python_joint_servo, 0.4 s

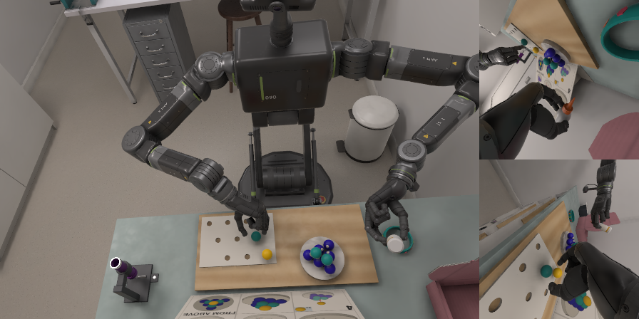R joints 67 49 -60 114 75 -55 -47, 505 -107 63, 57 4 -82, -7 100 0, 25, tips 15 19 124, 15 74 126, 6 43 74, -10 40 66, -21 39 60. L joints 101 71 -109 120 -11 -17 -14, 569 230 163, 100 3 10, -6 91 41, 27, tips 15 -24 124, 23 -66 126, 7 -66 125, -10 -42 59, -21 -41 54. Torso joints 243. Base. Camera 845 -33 930, -56 -12 -82, -2 99 -13
right.servo_j([1.167, 0.854, -1.046, 1.984, 1.306, -0.965, -0.824])
right.gripper.move(0.025)
right.move_thumb(0.015, 0.019, 0.124)
right.move_index(0.015, 0.074, 0.126)
right.move_middle(0.006, 0.043, 0.074)
right.move_ring(-0.010, 0.040, 0.066)
right.move_little(-0.021, 0.039, 0.060)
left.servo_j([1.765, 1.234, -1.899, 2.101, -0.192, -0.303, -0.236])
left.gripper.move(0.027)
left.move_thumb(0.015, -0.024, 0.124)
left.move_index(0.023, -0.066, 0.126)
left.move_middle(0.007, -0.066, 0.125)
left.move_ring(-0.010, -0.042, 0.059)
left.move_little(-0.021, -0.041, 0.054)
torso.move(0.243)
base.move(0.000, 0.000, 0.000)

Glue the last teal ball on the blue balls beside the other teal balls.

right.servo_j([1.116, 0.850, -1.067, 1.971, 1.265, -0.921, -0.840])
right.move_index(0.015, 0.075, 0.125)
right.move_middle(0.006, 0.043, 0.075)
left.gripper.move(0.012)
left.move_thumb(0.016, -0.030, 0.123)
left.move_index(0.023, -0.061, 0.125)
left.move_middle(0.007, -0.065, 0.126)
left.move_little(-0.021, -0.040, 0.054)
